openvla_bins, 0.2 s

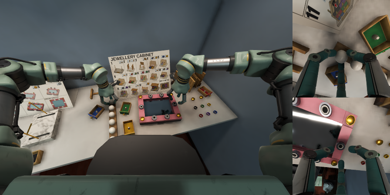R 190 8 612, 4 63 78, 100 4 -8, 43, tips 0 -29 147, 26 15 147, -26 15 147. L -242 26 673, 1 64 77, 97 20 -17, 30, tips 0 24 147, 20 -11 146, -20 -11 147. Base. Head 0 50. Camera 1380, 0 -64 -77

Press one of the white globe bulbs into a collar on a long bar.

144 140 118 128 128 128 78 128 128 128 128 128 128 128 128 128 128 119 118 128 128 128 28 128 128 128 128 128 128 128 128 128 128 128 128 128 128
